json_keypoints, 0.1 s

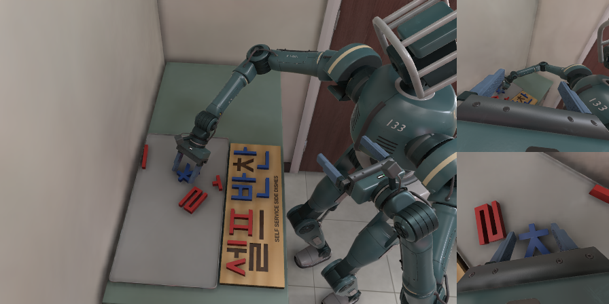R 598 -302 829, 54 26 -80, 42 -91 -1, 72. L 346 124 1291, 5 -100 -7, -100 -5 0, 110. Base. Camera 825 531 1946, -28 -59 -76, -91 41 2
{"right": {"points": [534.1, -332.5, 925.0, 579.2, -259.9, 829.0, 617.8, -343.4, 828.1]}, "left": {"points": [340.9, 243.2, 1298.9, 281.6, 120.6, 1290.3, 411.4, 126.6, 1290.8]}, "base": [0.0, 0.0, 0.000]}

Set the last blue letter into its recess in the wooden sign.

{"right": {"points": [535.0, -332.5, 925.7, 587.7, -278.0, 829.0, 609.5, -325.3, 828.3]}, "left": {"points": [341.2, 243.2, 1298.6, 281.9, 120.7, 1290.0, 411.7, 126.6, 1290.5]}}
